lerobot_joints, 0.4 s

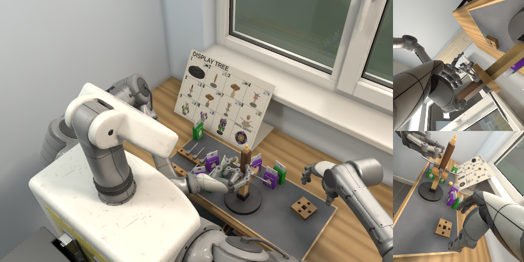R joints 45 59 -56 109 78 -50 -14, 607 -200 181, -1 0 -100, 40 92 -1, 81, tips 11 2 134, 26 100 135, 7 100 135, -11 44 71. L joints 63 38 -125 112 -67 -82 37, 505 29 240, 99 -5 15, 4 100 3, 37, tips 14 -24 134, 25 -78 135, 7 -77 135, -11 -46 65. Torso joints 863. Base. Camera -141 -380 1192, 51 47 -72, 63 -77 -5
{"right_j1.pos": 45.0, "right_j2.pos": 58.8, "right_j3.pos": -56.4, "right_j4.pos": 109.2, "right_j5.pos": 78.1, "right_j6.pos": -50.0, "right_j7.pos": -14.3, "right_grip.pos": 79, "right_thumb_x.pos": 10.7, "right_thumb_y.pos": 2.0, "right_thumb_z.pos": 133.6, "right_index_x.pos": 26.1, "right_index_y.pos": 99.5, "right_index_z.pos": 135.3, "right_middle_x.pos": 7.2, "right_middle_y.pos": 99.8, "right_middle_z.pos": 135.1, "right_ring_x.pos": -10.8, "right_ring_y.pos": 43.6, "right_ring_z.pos": 71.1, "left_j1.pos": 63.5, "left_j2.pos": 37.8, "left_j3.pos": -124.8, "left_j4.pos": 111.5, "left_j5.pos": -67.0, "left_j6.pos": -82.4, "left_j7.pos": 37.2, "left_grip.pos": 36, "left_thumb_x.pos": 14.2, "left_thumb_y.pos": -23.8, "left_thumb_z.pos": 134.0, "left_index_x.pos": 25.1, "left_index_y.pos": -77.7, "left_index_z.pos": 135.0, "left_middle_x.pos": 7.4, "left_middle_y.pos": -76.9, "left_middle_z.pos": 135.2, "left_ring_x.pos": -10.8, "left_ring_y.pos": -45.7, "left_ring_z.pos": 64.7, "t1.pos": 862.7, "forward.pos": 0.0, "left.pos": 0.0, "turn_left.pos": 0.0}

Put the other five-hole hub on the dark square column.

{"right_j1.pos": 44.7, "right_j2.pos": 47.8, "right_j3.pos": -60.4, "right_j4.pos": 92.2, "right_j5.pos": 83.8, "right_j6.pos": -47.9, "right_j7.pos": -35.2, "right_grip.pos": 79, "right_thumb_x.pos": 10.7, "right_thumb_y.pos": 1.4, "right_thumb_z.pos": 133.4, "right_index_x.pos": 26.1, "right_index_y.pos": 99.7, "right_index_z.pos": 135.3, "right_middle_x.pos": 7.2, "right_middle_y.pos": 100.0, "right_middle_z.pos": 135.1, "right_ring_x.pos": -11.3, "right_ring_y.pos": 43.9, "right_ring_z.pos": 70.3, "left_j1.pos": 69.5, "left_j2.pos": 55.6, "left_j3.pos": -123.9, "left_j4.pos": 128.2, "left_j5.pos": -55.2, "left_j6.pos": -65.2, "left_j7.pos": 45.2, "left_grip.pos": 38, "left_thumb_x.pos": 14.3, "left_thumb_y.pos": -22.7, "left_thumb_z.pos": 134.0, "left_index_x.pos": 25.1, "left_index_y.pos": -78.4, "left_index_z.pos": 135.0, "left_middle_x.pos": 7.3, "left_middle_y.pos": -77.6, "left_middle_z.pos": 135.2, "left_ring_x.pos": -10.9, "left_ring_y.pos": -43.5, "left_ring_z.pos": 70.8, "t1.pos": 863.0, "forward.pos": 0.1, "left.pos": 0.0, "turn_left.pos": 0.0}
